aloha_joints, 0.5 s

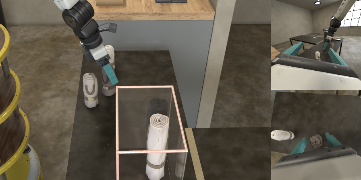R joints -17 43 -19 109 46 14 120, 664 -99 82, 34 13 -93, 34 -94 0, 80. L joints 47 38 6 123 80 78 -3, 547 220 238, 59 -81 -7, -78 -55 -29, 110. Camera 694 -1105 770, 5 80 -60, 100 -5 2
[0.828, 0.668, 0.105, 2.150, 1.389, 1.355, -0.059, 1.00, -0.298, 0.743, -0.336, 1.906, 0.805, 0.242, 2.090, 0.72]

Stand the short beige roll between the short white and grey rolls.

[0.828, 0.668, 0.105, 2.150, 1.389, 1.355, -0.059, 1.00, -0.420, 0.563, -0.511, 2.007, 0.696, 0.376, 2.142, 0.72]
